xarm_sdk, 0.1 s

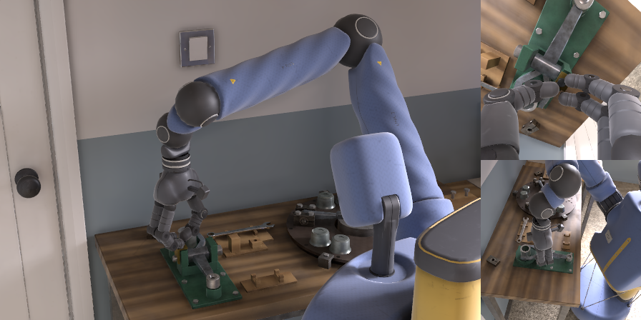R 557 34 80, 0 0 -100, -6 100 0, 3, tips 0 -14 159, 15 15 161, -15 7 158. Camera -588 951 877, 67 -64 -38, -70 -72 -1
arm.set_servo_cartesian([556.7, 33.8, 79.8, -179.9, 0.0, -176.7])
arm.set_gripper_position(15)
arm.move_thumb(0.0, -14.2, 158.8)
arm.move_index(15.2, 14.8, 160.6)
arm.move_middle(-15.2, 7.3, 158.1)

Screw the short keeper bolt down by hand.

arm.set_servo_cartesian([556.9, 31.6, 78.8, -180.0, 0.0, -198.6])
arm.set_gripper_position(0)
arm.move_thumb(0.0, -9.3, 156.2)
arm.move_index(15.2, 10.3, 158.6)
arm.move_middle(-15.2, 7.7, 158.4)
